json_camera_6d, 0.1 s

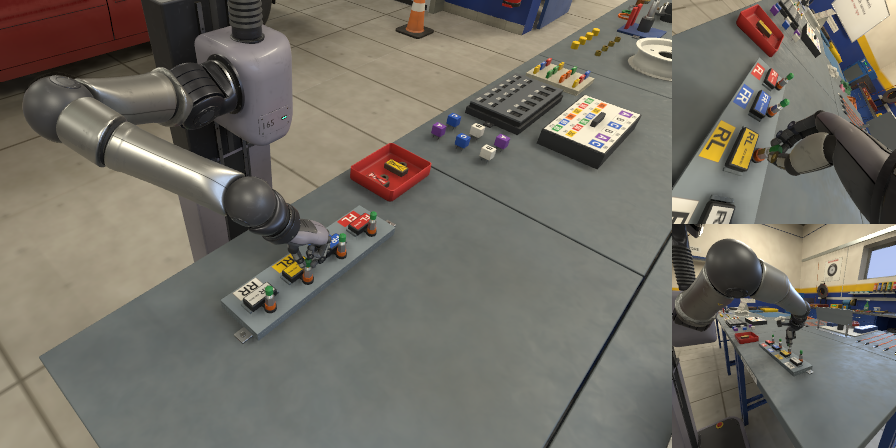R -50 65 815, -6 74 67, 89 -27 37, 4, tips 13 30 104, 20 48 105, 5 47 105, -8 36 47. Base. Camera 1524, 4 -74 -68
{"arm": {"position": [-0.050, 0.065, 0.815], "rotation": [-0.453, -0.618, 0.643, 0.890, -0.268, 0.369], "gripper": 0.004, "thumb": [0.013, 0.030, 0.104], "index": [0.020, 0.048, 0.105], "middle": [0.005, 0.047, 0.105], "ring": [-0.008, 0.036, 0.047]}, "base": [0.000, 0.000, 0.000]}

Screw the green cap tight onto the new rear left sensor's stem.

{"arm": {"position": [-0.049, 0.063, 0.816], "rotation": [-0.266, -0.664, 0.699, 0.963, -0.153, 0.222], "gripper": 0.000, "thumb": [0.014, 0.039, 0.101], "index": [0.019, 0.043, 0.103], "middle": [0.005, 0.044, 0.103], "ring": [-0.008, 0.036, 0.047]}, "base": [0.000, 0.000, 0.000]}
